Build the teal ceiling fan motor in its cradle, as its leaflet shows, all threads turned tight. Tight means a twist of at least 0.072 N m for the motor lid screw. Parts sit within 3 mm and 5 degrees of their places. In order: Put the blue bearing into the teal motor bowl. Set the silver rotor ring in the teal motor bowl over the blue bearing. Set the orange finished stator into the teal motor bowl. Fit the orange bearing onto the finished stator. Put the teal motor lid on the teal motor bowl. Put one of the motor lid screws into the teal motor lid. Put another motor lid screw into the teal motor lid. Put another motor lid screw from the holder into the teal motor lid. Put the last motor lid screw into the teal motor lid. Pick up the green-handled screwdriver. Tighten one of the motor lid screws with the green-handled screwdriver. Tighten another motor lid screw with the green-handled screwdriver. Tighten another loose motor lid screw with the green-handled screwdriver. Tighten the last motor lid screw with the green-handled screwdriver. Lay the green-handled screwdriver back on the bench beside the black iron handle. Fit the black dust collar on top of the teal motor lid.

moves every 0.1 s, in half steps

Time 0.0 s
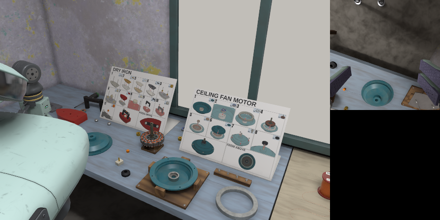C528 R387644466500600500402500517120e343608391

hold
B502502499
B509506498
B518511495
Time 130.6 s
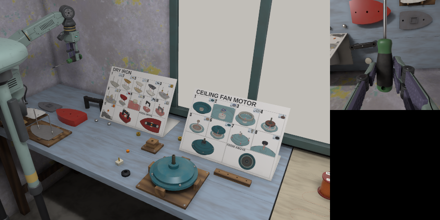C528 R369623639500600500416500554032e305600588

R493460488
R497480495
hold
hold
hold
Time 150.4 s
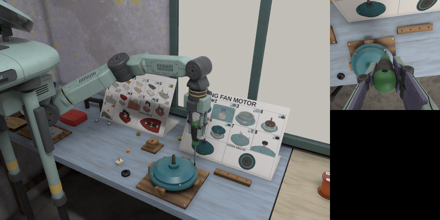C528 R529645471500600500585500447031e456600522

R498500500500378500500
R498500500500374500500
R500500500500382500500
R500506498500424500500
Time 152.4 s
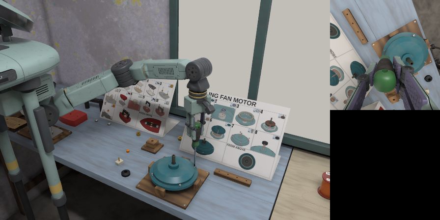C528 R529646471500600500409500460031e459607523

R500504498500628500500
R500504500500626500500
R500504500500628500500
R500504500500626500500
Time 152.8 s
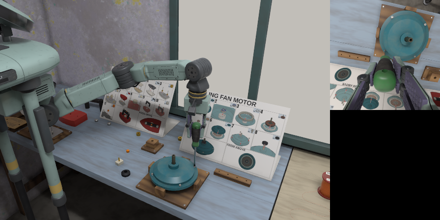C528 R529646470500600500410500544031e459609523

R500504500500628502500
R500504502500626500500
R500504502500620500500
R500504502500580500500
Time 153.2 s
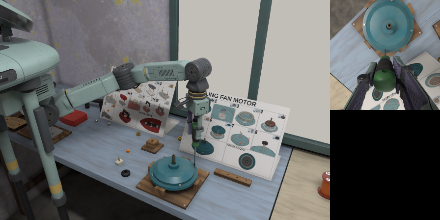C528 R528646471500600500472500596031e460611524

hold
hold
hold
R502498500500502500500
R502492500500494500500
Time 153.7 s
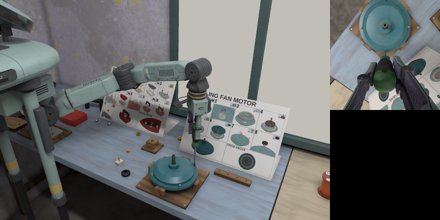C528 R529646471500600500478500597031e460611523

R502492500500452500500
R500494500500406500500
R500498500500382500500
R502498500500376500500
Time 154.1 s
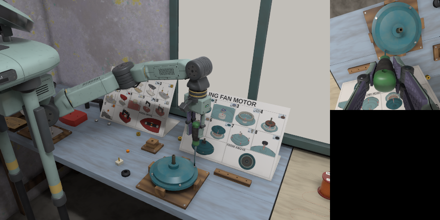C528 R529645471500600500423500564031e459609523

R502500500500376500500
R500500500500378500500
R500500500500374500500
R500500502500374500500e497496503
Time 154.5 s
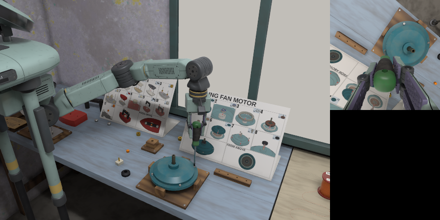C528 R529645471500600500402500482031e459607523

R501498502500376500500
R501500502500376500500
R500498500500378500500
R498500501500374500500
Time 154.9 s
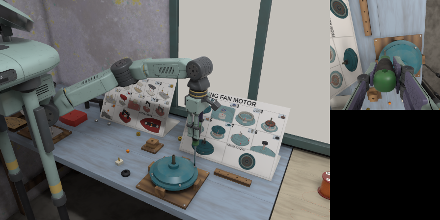C528 R529645471500600500451500413031e458606523

R500500502500374500500
R500500502500378500500
R500498500500376500500
R498498500500376500500
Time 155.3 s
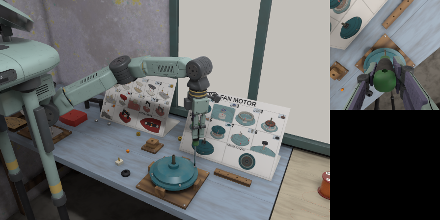C528 R529645471500600500534500406031e457603523

R498500500500376500500
R498500500500376500500
R498500500500376500500
R498498500500374500500
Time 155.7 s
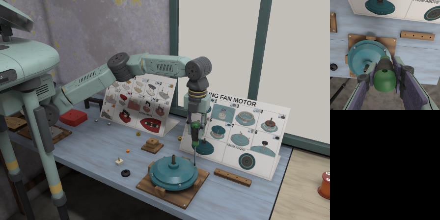C528 R528645471500600500594500466031e456600523

R500498500500376500500
R500500498500382500500
R500506500500424500500
R500512500500478500500
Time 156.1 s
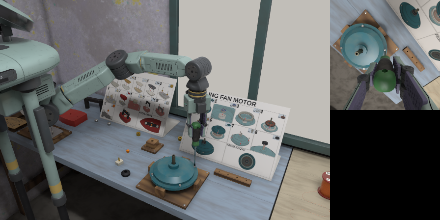C528 R528646471500600500595500531031e455597522

R500510502500542500500
R502506500500592500500
R502504500500622500500
R502504500500628500500
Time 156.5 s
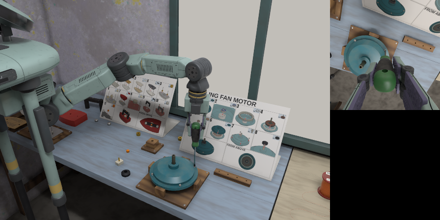C528 R529646471500600500595500469031e456600523

R502504500500626500500
R502504500500626500500
R502504500500626500500
R502504500500628500500
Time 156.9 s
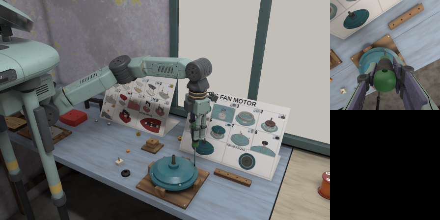C528 R529646471500600500537500407031e457603523

R502504500498626500500
R502504500500626500500
R500504498500628500500
R500504498500624500500
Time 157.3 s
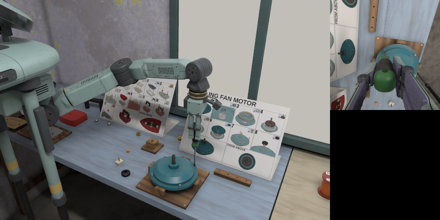C528 R529646471500600500453500412031e458606523

R500504500500624500500
R500504500498628500500
R500504500500628500500
R500504498500628500500
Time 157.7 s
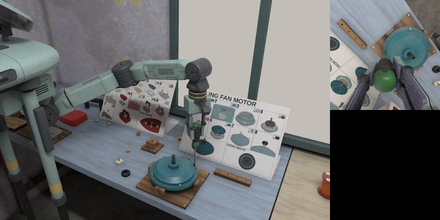C528 R529646471500600500402500480031e459608524

R500504498500626500500
R500504500500628500500
R500504500500628500500
R500504500500626500500
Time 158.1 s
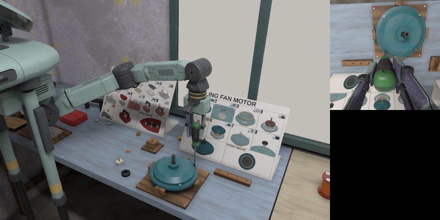C528 R529646471500600500422500563031e459610524

R500504500500624500500
R500504500500618500500
R500504500500578500500
R500504500500532500500
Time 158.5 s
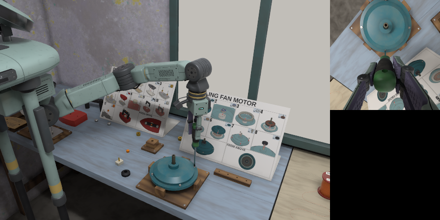C528 R528646471500600500477500597031e460611524

hold
hold
R502498500
R502492500500494500500
R502492500500454500500
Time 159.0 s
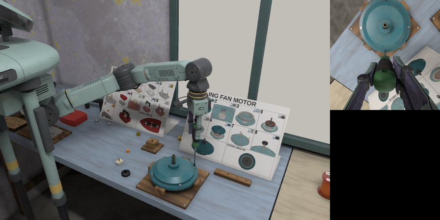C528 R529646471500600500476500597031e460611523

R500494500500408500500
R500498500500380500500
R502498500500376500500
R502500500500374500500
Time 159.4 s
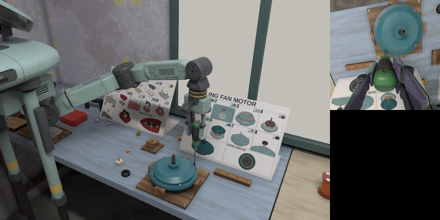C528 R529645471500600500417500556031e459609523

R500500500498376500500
R500500500500376500500
R500500502500374500500
R500498502500374500500
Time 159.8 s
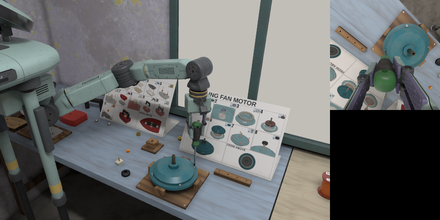C528 R529645471500600500404500473031e459607523

R501498502500374500500
R500500502500376500500
R500500500500376500500e498496500
R500500502500376500500
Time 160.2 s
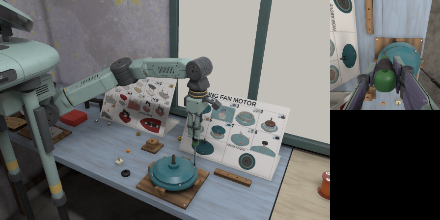C528 R529645471500600500460500408031e458605523

R500498500500376500500
R500498500500376500500
R498498500500374500500
R498500501500376500500
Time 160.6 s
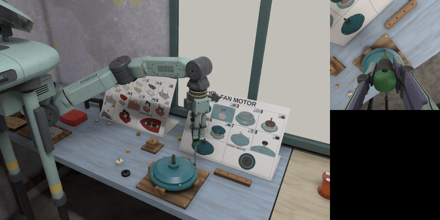C528 R529645471500600500544500410031e457603523

R498500501500374500500
R498500500500376500500
R498500500500374500500
R500498498500374500500
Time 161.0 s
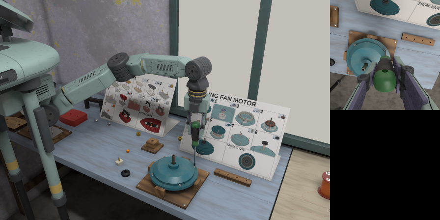C528 R528645471500600500597500477031e456600523

R500500498500384500500
R500506498500422500500
R500512500500476500500
R500510502500544500500
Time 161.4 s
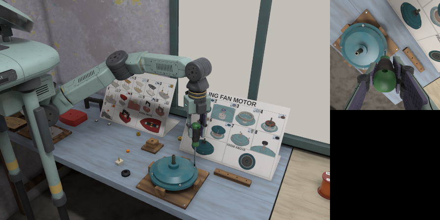C528 R528646471500600500595500530031e455598522

R501504502500594500500
R501504502500618500500
R502504500500628500500
R502504500500626500500
